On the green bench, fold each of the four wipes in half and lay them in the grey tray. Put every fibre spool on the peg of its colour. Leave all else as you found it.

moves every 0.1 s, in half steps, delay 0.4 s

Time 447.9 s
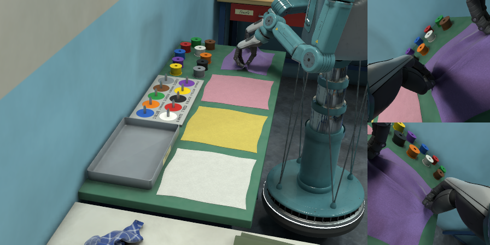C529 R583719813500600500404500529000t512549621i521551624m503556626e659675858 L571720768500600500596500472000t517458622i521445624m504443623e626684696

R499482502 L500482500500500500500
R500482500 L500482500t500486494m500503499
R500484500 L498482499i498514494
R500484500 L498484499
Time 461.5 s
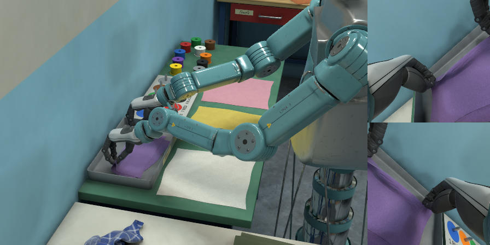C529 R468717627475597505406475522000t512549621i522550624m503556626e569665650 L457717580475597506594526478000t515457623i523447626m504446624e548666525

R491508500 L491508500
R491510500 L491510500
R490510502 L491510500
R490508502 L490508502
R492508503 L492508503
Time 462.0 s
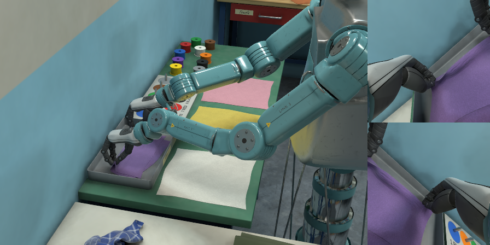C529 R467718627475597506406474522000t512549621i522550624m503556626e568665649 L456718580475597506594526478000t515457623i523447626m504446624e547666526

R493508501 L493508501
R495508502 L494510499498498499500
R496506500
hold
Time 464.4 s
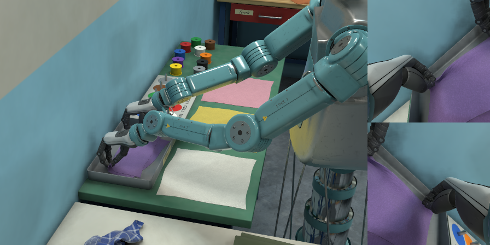C529 R464721627475597506406474522000t512549621i522550624m504556626e565663645 L453720581475597506594526478000t515457623i523448626m504446624e545663530

Li500497500
Rt500495501
L500500500
R503496499499502502500t500495501 L502502496
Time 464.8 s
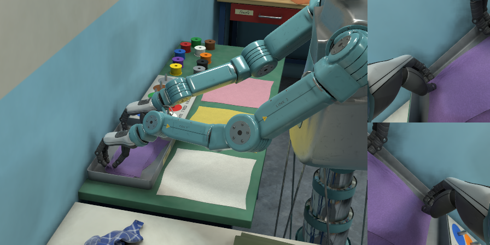C529 R464721627475597506406474522013t515534624i522562625m504563625e565663645 L453720581475597506594526478015t515468624i521438625m504437625e545663530

R503492499t500494501 L503500493
R503484499 L503492493
R505478498t500499500i500501500m500501500 L504482495498500499500i500499500m500499500
R507474499t500501500 L506476496
R509474500i500502499m500502500 L510474498t500501499i500499500m500499500
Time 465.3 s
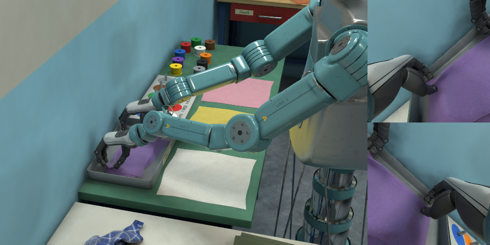C529 R464721627474596506406474522020t515530624i521565626m504565625e565663646 L453720581475597506594526478021t515472625i521435625m504435625e545663530

R512474497i500501500 L514474498
R515474496t500499500i500502500m500502500 L515474496t500502500i500498500m500498500
R515476496 L515476496
R516478494t500498500i500502500m500502500 L517478497t500502500i500498500m500498500
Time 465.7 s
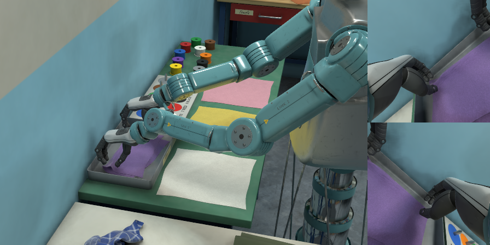C529 R465716627474596506406473523024t515526625i521565626m504565625e567664648 L454717580475597505594526478022t515472625i521434625m504434625e546664527

R518478495 L518478495
R520476496t500498500i500502500m500502500 L518478495t500502500i500498500m500498500
R518476495 L517476497
R517476497t500498500i500502500m500502500 L517476497t500502500i500498500m500498500
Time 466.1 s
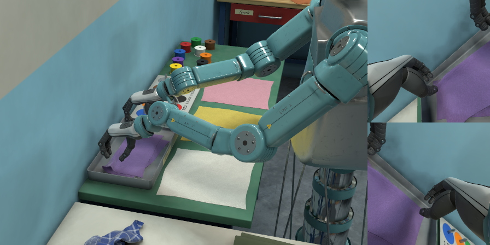C529 R468711626474596506406473523026t515526625i521567625m504567625e569665651 L457711579475597505594525478026t515473624i521433625m504433625e548667524

R517476497 L518478495t500502500
R518478495t500498500 L518478495t500502500i500499500m500499500
R516480494i500501500 L517478497
R514484498m500501500 L512482497t500501500i500499500m500499500
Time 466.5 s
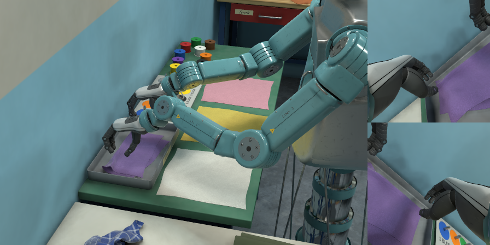C529 R472706625474596506406473523030t515525625i521569625m504569625e571667654 L461706578475597505594526478029t515475624i521431625m504431625e550668520

R510488498 L510488498
R507492499 L507492499
hold
L500498500
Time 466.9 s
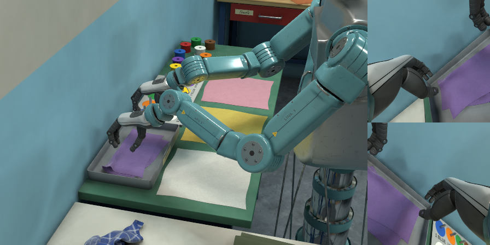C529 R476701624474596506406473523033t515523625i521571625m504571625e573667655 L465702577475597505594526478033t515477624i521429625m504429625e551670518

hold
hold
R501500498500498500500 L500502500500502500500t500501500
R501504498501496498500t501499500i500501500m500501500 L500504500i500499500m500499500
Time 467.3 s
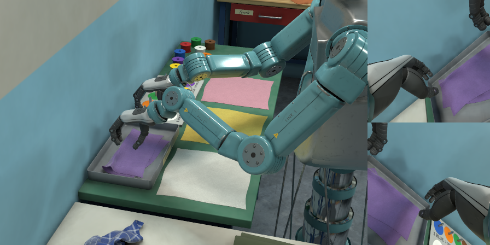C529 R477699624474596506406473523034t515522625i522571625m504572625e574668656 L466700577475597505594525478034t515477624i521429625m504428626e552670517

R502508496501492498500e499494513 L501506498
R503508495499490497500t500498500i500502500e499494515 L501510498499502497500t501502500i500499500m500499500
R504510495499488497500 L501512498
R505512494500484496500m500501500 L501512498499504497500i500499500m500499500
R505514494500484496500 L501512498499504497500t500501500
R505514494500484496500t500498500i500501500m500502500 L499512497499504497500t500502500i500498500m500498500
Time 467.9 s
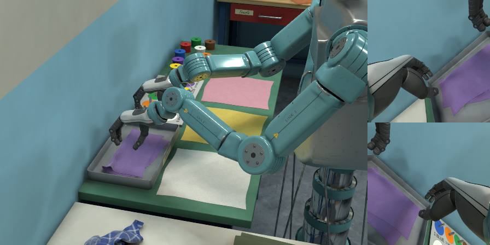C529 R478700624475597506405474520035t515522625i522572625m504572625e574667657 L466700577475597505594525477035t515478624i521428625m504428626e552670516

R505514494499484497500 L499514497500502496500
R505512494499484497500i500502500 L501514498500502496500
R506514492500484496500m501501500 L500512500499504497500
R505514494500484496500t500498500m501502500 L501512498499504497500t500502500i500499500m500498500
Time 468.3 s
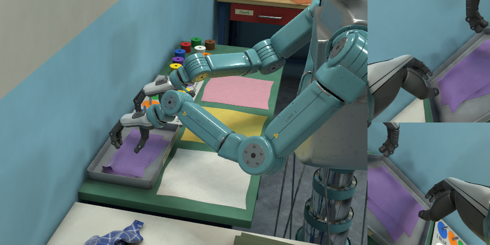C529 R479702622477597503403477510038t515521625i522573625m504573625e574667660 L467703576477597505594523475038t515480624i521427625m504427626e552670516

R505514494500484496500 L499514497499502497500
R505512494500484496500i500501500 L501514498499502497500i500498500
R506512492499484497500 L501512498500504496500
R506514492499484497500t500499500i499502500m500501500 L501512498500504496500t500501500i500498500m501499500
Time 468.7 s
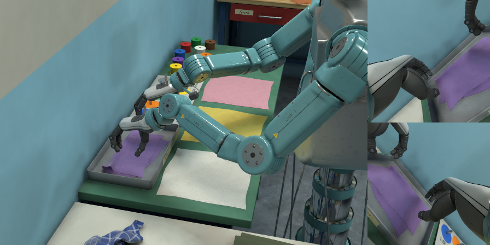C529 R480705621479598500402479498041t515519625i522575626m504575625e575666662 L467706576480598505594521472041t515481624i522425625m504425626e551670516

R505516494500484496500 L501514498499504497500
R504518495500486496500i500501500 L501518498t500501500
R507526494501490498500 L501524498499502497500
R510530494500494500500 L503532499
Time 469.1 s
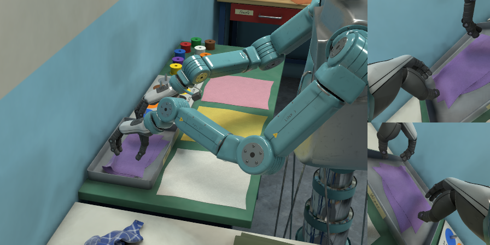C529 R481708619482598498403482487044t515517625i522576626m505577625e574665664 L467708576483598505594518470044t515483624i522424625m504423626e551669516

R511532496 L504532500
R510532498 L504530500
R507526499 L503524499
R504516500 L503518499
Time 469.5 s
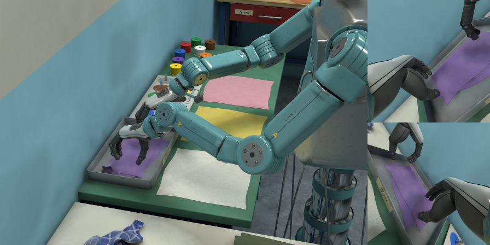C529 R483712618485599497404484477046t515517625i521577626m505577625e574664665 L467712575485599505593516468046t515484624i522422625m505423626e551669516

R503508499
L500502500
hold
hold
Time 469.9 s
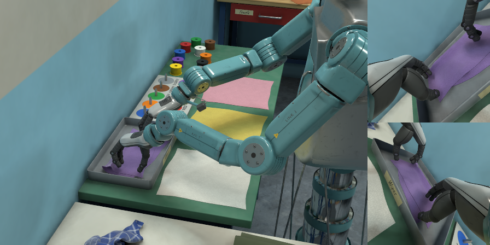C529 R484718617485599496404484476046t515517625i521577626m505577625e576666664 L468718575485599505593516468046t515484624i522422625m505423626e552670517

hold
R500502500 L500504500
R500506500 L500506500
R500506500 L500506500
R500504500 L500504500
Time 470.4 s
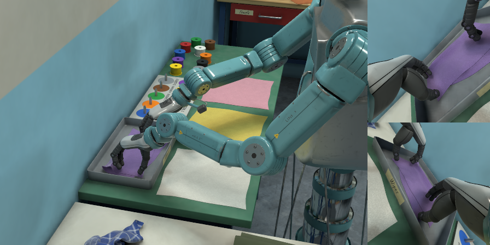C529 R485720617485599496404484476046t515517625i521577626m505577625e576667664 L468720575485599505593516468046t515484624i522422625m505423626e552670517

R500504500 L500504500
Rt501499500
L500504500
hold
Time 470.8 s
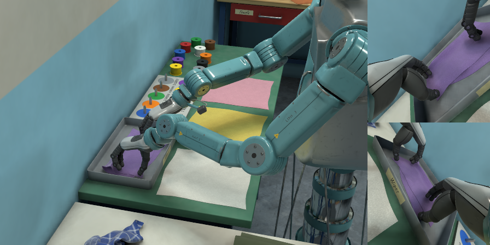C529 R485721617485599496404484476046t515517625i521577626m505577625e577667663 L468721575485599505593516468046t515484624i522422625m505423626e552671517

R500502500
Lt501501500
Rt501498499
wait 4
R500502500t501499501 Lt501501501
R500504500
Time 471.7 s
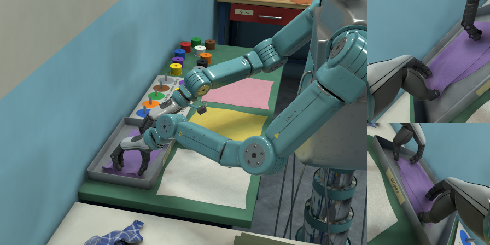C529 R485721617485599496404484476046t515516624i521577626m505577625e576667663 L468721575485599505593516468046t515484624i522422625m505423626e552671517

hold
L500504500
R499504502
R498504504 L499504497
R499502506
R498502508 L498504495t501501500
R498504510500500500500 L499504493
R498504510t498498501 L497504492
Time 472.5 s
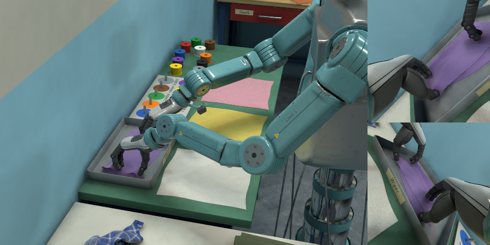C529 R485721617485599496404484476046t515516624i521577626m505577625e576667663 L468721575485599505593516468046t515484625i522422625m505423626e552670517

R498502510 L497504492t499502499
R497504512t495498500 L497504492
R497504512 L497504492t497502500
R497504512t494499499 L497502492t497501500
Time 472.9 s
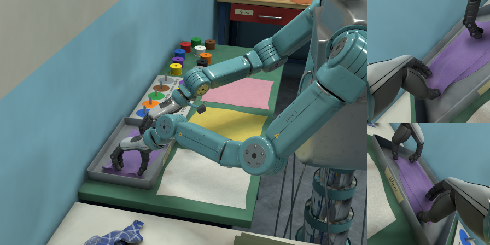C529 R485721618485599496404484476046t519516624i521577626m505577625e576667664 L468721574485599505593516468046t517483625i522422625m505423626e552670517

R498504510t494499500 L499504493t496501500
R498502508t494499500 L498504495
Lt496501500
R497502505
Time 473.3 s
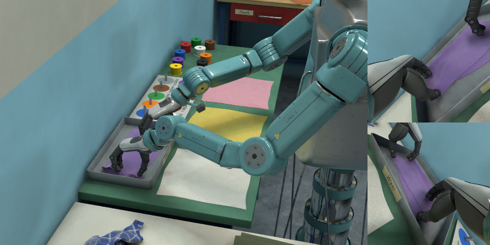C529 R484721619485599496404485476046t518516625i521577626m505577625e576666664 L467721573485599505593516468047t517484624i522422625m505423626e552670516

Lt496501500
Lt496501500
Rt497499499
R499498502 L499498497
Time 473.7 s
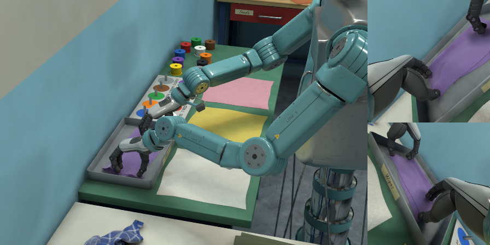C529 R484721620485599496404484476046t514516625i521577626m505577625e576666665 L467721573485599505593516468046t516484624i522422625m505423626e552670515

R499488502 L500488496
R498470499t500499500 L499472497
R498454499t502500501 L502456501t501500500
R501446498t503501501 L506446501t502499500
R509444495 L516442494
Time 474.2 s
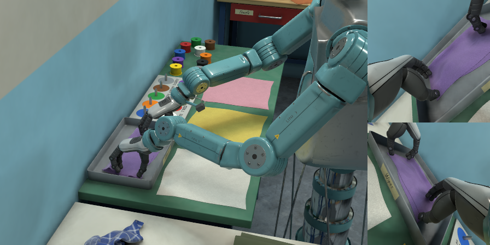C529 R484721621485599496404485476047t513516624i521577626m505577625e576666665 L467721573485599505594515468047t514484624i522422625m505423626e552670515

R519446489500502500500 L526446488
R527454486501504498500 L536454484t501500500
R534466483501510498500 L544466481501498498500
R540476477499516497500 L548476478499496497500
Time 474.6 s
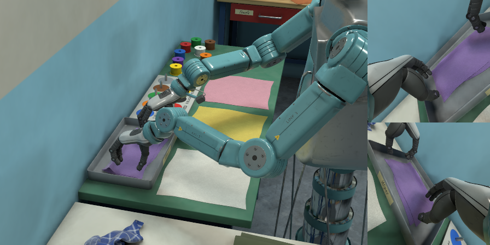C529 R484712621485599496404484476047t514515625i521577626m505577625e576664668 L468713572485599505593516468047t513485624i522422625m505423626e552670513

R543482474500522496500 L550482477497496496500
R546486473500524496500 L550484477497496496500
R545486475502524496500e509516480 L550486477500494496500
R545486475502522496500 L549488476500494496500
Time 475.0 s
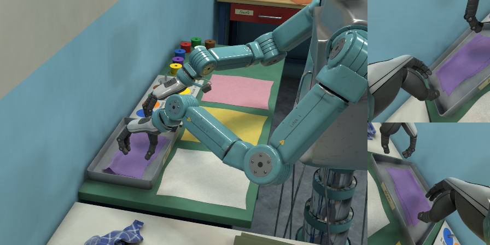C529 R489702618485599497403485479046t515516625i521577626m505577625e577664669 L475702569485599505594516468047t515484624i522422625m505423626e555671507

R545486475500522496500 L549488476500494496500e523502471
R546488473500524496500 L551486476498496495500e521502470
R542488476501524498500 L549486476497496496500
R539490479501520498500 L543488478497496496500
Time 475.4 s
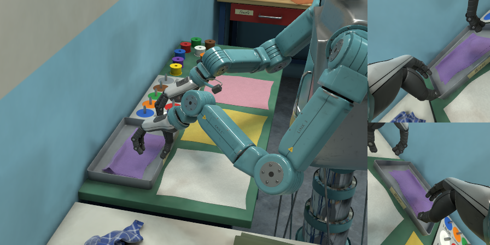C529 R499699613487599499401487496046t515516625i521577626m505577625e580668665 L486699564487599504595513472047t515484624i522422625m505423626e561673501

R533490482502516496500 L536490484499496497500
R524492487502512496500 L526494488
R515496492501508498500 L514498493499498497500
L505498498
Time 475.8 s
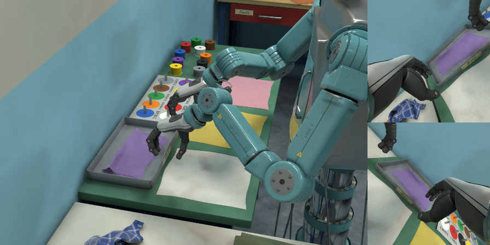C529 R508696607489599501401489513046t515516625i521577626m505577625e582672659 L497696559489599503596511475047t515484624i522422625m505423626e566674495

hold
hold
hold
R505508498498500499500 L507508499
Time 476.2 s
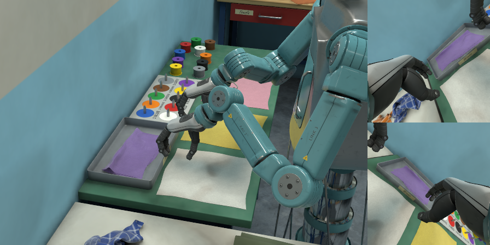C529 R514694605491600503403491522046t515516625i521577626m505577625e582674654 L503694556491600502597509477047t515484624i522422625m505423626e569675493

R513516495499500497500 L514518498501500498500
R521528492499500497500 L523528493499500497500
R527536490500500496500 L528536491500500496500
R531540490498500495500 L533540491498500495500
